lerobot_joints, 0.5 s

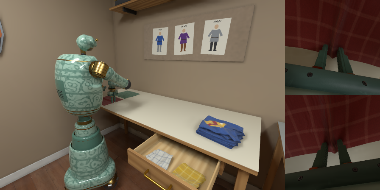R joints 67 0 -91 84 92 -104 27, 381 74 813, 0 0 -100, 100 2 0, 23. L joints 51 65 -73 114 89 -89 -12, 377 320 813, 0 0 -100, -100 -4 0, 23. Torso joints 333. Base. Camera -486 -1134 1320, 72 64 -29, 66 -75 -1
{"right_j1.pos": 66.6, "right_j2.pos": -0.5, "right_j3.pos": -90.7, "right_j4.pos": 83.7, "right_j5.pos": 92.4, "right_j6.pos": -104.2, "right_j7.pos": 26.8, "right_grip.pos": 21, "left_j1.pos": 51.2, "left_j2.pos": 65.5, "left_j3.pos": -72.6, "left_j4.pos": 114.4, "left_j5.pos": 89.1, "left_j6.pos": -89.3, "left_j7.pos": -11.8, "left_grip.pos": 21, "t1.pos": 333.0, "forward.pos": 0.0, "left.pos": 0.0, "turn_left.pos": 0.0}

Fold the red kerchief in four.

{"right_j1.pos": 66.4, "right_j2.pos": -0.4, "right_j3.pos": -90.8, "right_j4.pos": 83.4, "right_j5.pos": 92.1, "right_j6.pos": -103.9, "right_j7.pos": 26.6, "right_grip.pos": 8, "left_j1.pos": 51.1, "left_j2.pos": 65.3, "left_j3.pos": -72.6, "left_j4.pos": 114.1, "left_j5.pos": 88.9, "left_j6.pos": -89.1, "left_j7.pos": -11.9, "left_grip.pos": 7, "t1.pos": 332.6, "forward.pos": 0.0, "left.pos": 0.2, "turn_left.pos": 0.0}
